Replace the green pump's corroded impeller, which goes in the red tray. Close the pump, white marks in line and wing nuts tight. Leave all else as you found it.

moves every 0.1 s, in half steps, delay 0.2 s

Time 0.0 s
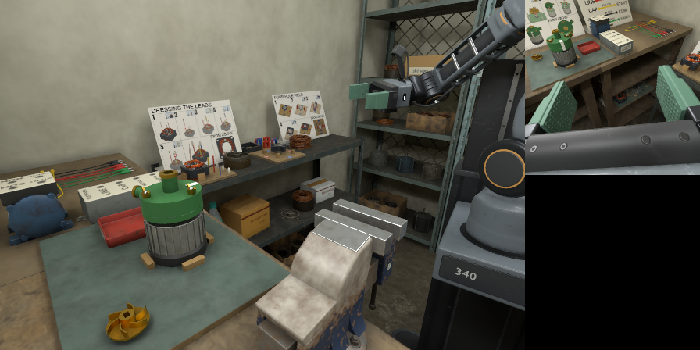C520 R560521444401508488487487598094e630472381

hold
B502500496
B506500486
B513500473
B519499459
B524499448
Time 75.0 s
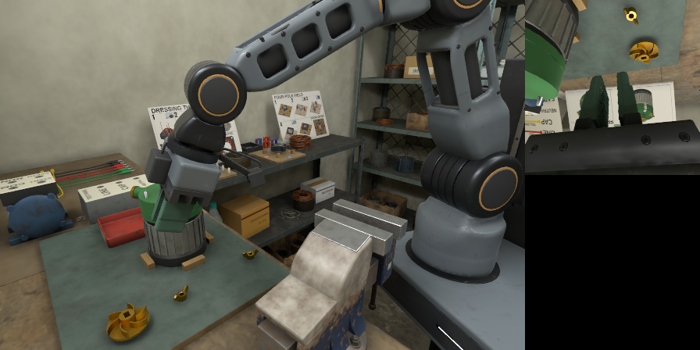C520 R463552344457590496538514409014e561477365

R479466584467584462500
R481486587478578445500
R482502589487572441500
R485512582496564447500
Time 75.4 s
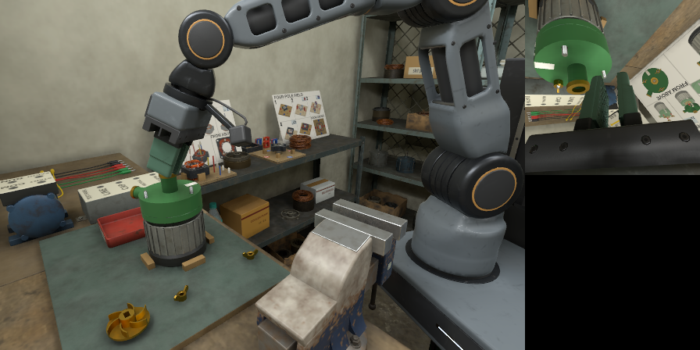C520 R459538362468595497464485408014e554479370

R487516564499546467500
R490514543502526484500
R498508518501512494500
hold
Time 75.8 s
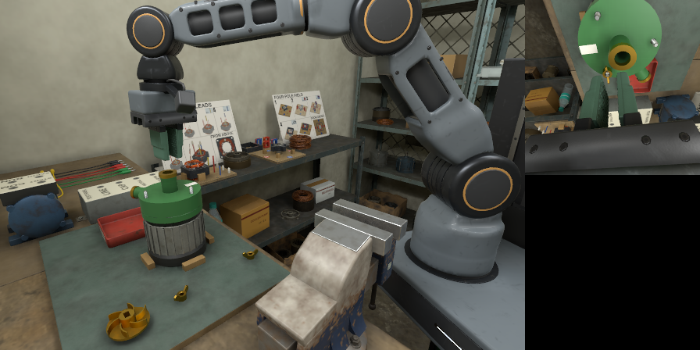C520 R455540378498600500429498430014e541487374

hold
hold
hold
hold
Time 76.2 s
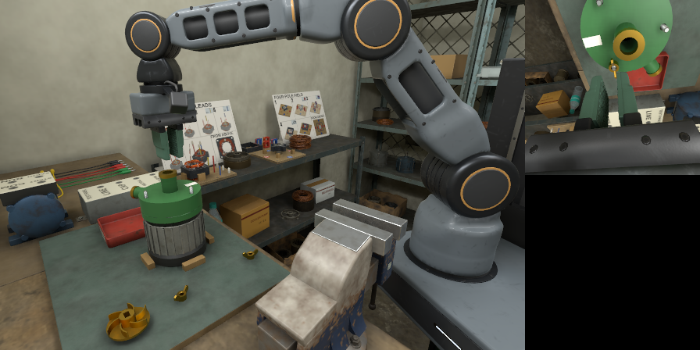C520 R456540380500600500425500434014e540488375

R493506500
R493506500
hold
hold
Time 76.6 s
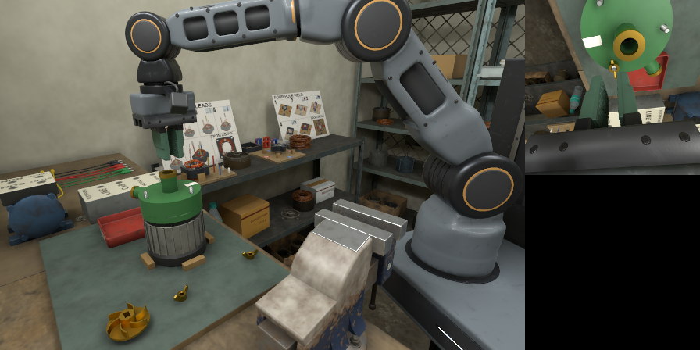C520 R455540381500600500425500434014e539489375

hold
hold
R501516494502498499500
R499534496
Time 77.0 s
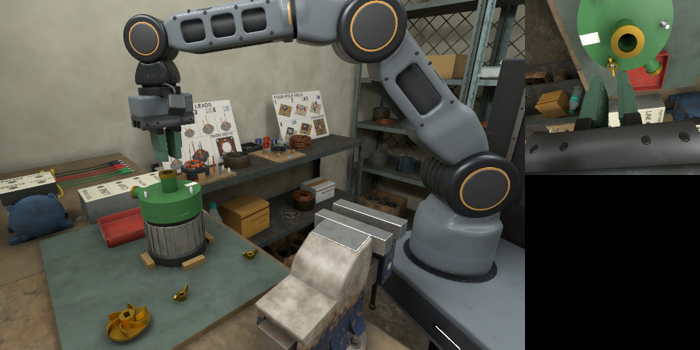C520 R454541381500600500425500434014e539489375

R496544498500498500500
R497540499500490500486
R496526498500452500500
R496512498500408500500
